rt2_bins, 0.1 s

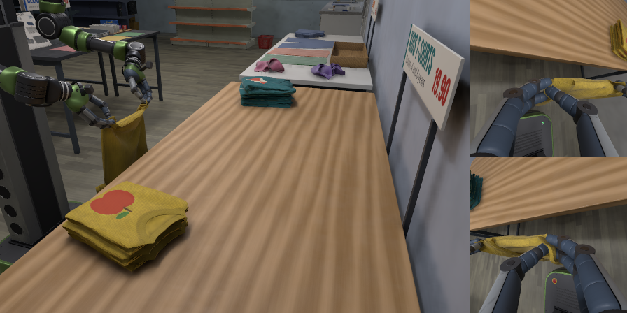R 436 -112 102, 55 40 -74, 12 -91 -40, 0, tips 0 -3 144, 12 4 147, -12 6 148. L 435 110 102, 54 -40 -74, -13 -91 40, 0, tips 0 3 143, 12 -4 147, -12 -8 143. Base. Camera 1130 -992 504, -26 85 -45, 95 30 0

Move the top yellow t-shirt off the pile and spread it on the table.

0 127 127 128 128 128 128 255 128 128 128 128 128 128 128 128 128 127 127 129 128 128 128 255 128 128 128 128 128 128 128 128 128 131 132 128
